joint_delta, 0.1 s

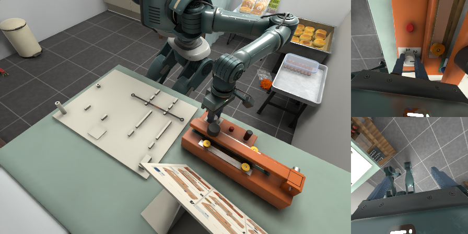R joints 147 48 -115 109 -50 98 -125, 357 -214 269, 0 0 -100, 0 -100 0, 110. L joints 83 126 -83 119 -86 89 -90, 178 551 55, 0 1 -100, 99 13 0, 27. Torso joints 248. Base. Camera 519 800 561, -36 -50 -79, -83 55 2

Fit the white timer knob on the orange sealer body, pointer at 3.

L500500500500500500500515 B500500500
